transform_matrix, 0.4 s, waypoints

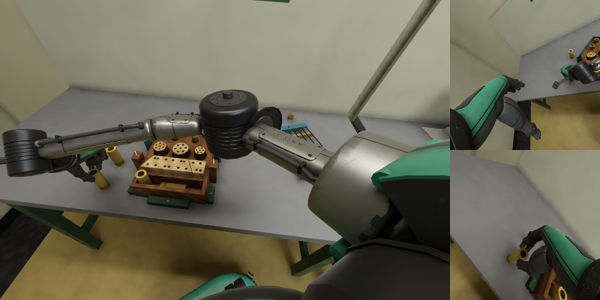R 531 134 78, 0 1 -100, 97 -24 0, 24, tips 15 28 124, 24 67 125, 6 66 125, -10 42 57, -22 41 51. L 409 331 396, 0 0 -100, -99 16 0, 96, tips 15 12 123, 21 -106 124, 4 -106 125, -13 -107 122, -28 -104 102. Base. Head -28 43. Camera 114 -39 504, 58 -34 -74, -46 -88 4
right matrix: 0.243 0.970 0.003 0.531 0.970 -0.243 0.008 0.134 0.008 0.001 -1.000 0.078; gripper: 0.024; thumb: 0.015 0.028 0.124; index: 0.024 0.067 0.125; middle: 0.006 0.066 0.125; ring: -0.010 0.042 0.057; little: -0.022 0.041 0.051
left matrix: -0.163 -0.987 0.003 0.409 -0.987 0.163 -0.002 0.331 0.001 -0.003 -1.000 0.396; gripper: 0.096; thumb: 0.015 0.012 0.123; index: 0.021 -0.106 0.124; middle: 0.004 -0.106 0.125; ring: -0.013 -0.107 0.122; little: -0.028 -0.104 0.102
base: 0.000 0.000 0.000
head: -0.486 0.750

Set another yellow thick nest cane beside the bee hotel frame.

right matrix: 0.243 0.970 0.003 0.532 0.970 -0.243 0.007 0.135 0.008 0.001 -1.000 0.120; gripper: 0.009; thumb: 0.015 0.033 0.123; index: 0.023 0.063 0.124; middle: 0.006 0.064 0.124; ring: -0.010 0.042 0.059; little: -0.021 0.041 0.054
left matrix: -0.163 -0.987 0.003 0.410 -0.987 0.163 -0.001 0.331 0.001 -0.003 -1.000 0.396
